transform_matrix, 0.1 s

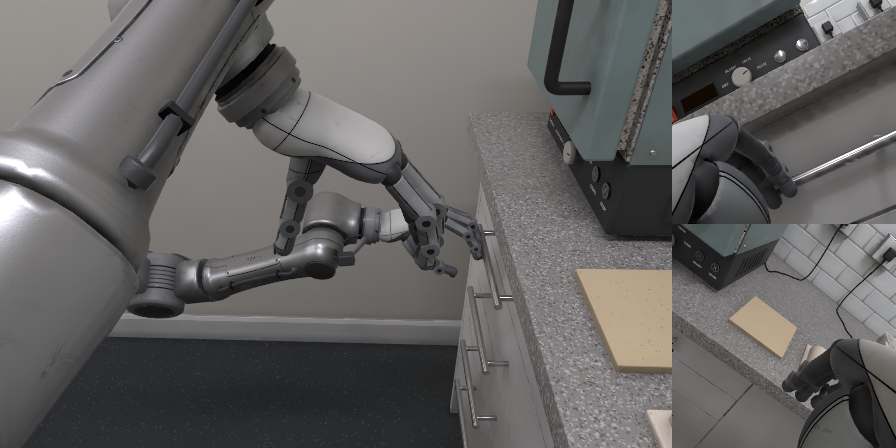R 583 80 457, 0 0 -100, 100 0 0, 104, tips 9 -10 133, 25 112 135, 7 113 135, -11 113 131. L 745 412 163, 72 -13 -68, -69 -12 -71, 35, tips 14 -24 134, 25 -76 135, 6 -75 134, -11 -77 131. Camera 603 -313 754, -7 81 -58, 100 6 -3
right matrix: 0.001 1.000 -0.001 0.583 1.000 -0.001 -0.002 0.080 -0.002 -0.001 -1.000 0.457; gripper: 0.104; thumb: 0.009 -0.010 0.133; index: 0.025 0.112 0.135; middle: 0.007 0.113 0.135; ring: -0.011 0.113 0.131
left matrix: -0.012 -0.689 0.725 0.745 -0.984 -0.119 -0.130 0.412 0.176 -0.715 -0.677 0.163; gripper: 0.035; thumb: 0.014 -0.024 0.134; index: 0.025 -0.076 0.135; middle: 0.006 -0.075 0.134; ring: -0.011 -0.077 0.131

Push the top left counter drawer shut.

right matrix: 0.001 1.000 -0.001 0.584 1.000 -0.001 -0.001 0.080 -0.001 -0.001 -1.000 0.456
left matrix: -0.013 -0.691 0.723 0.745 -0.984 -0.118 -0.131 0.412 0.176 -0.713 -0.679 0.158; gripper: 0.037; index: 0.025 -0.077 0.135; middle: 0.006 -0.078 0.136; ring: -0.011 -0.078 0.131
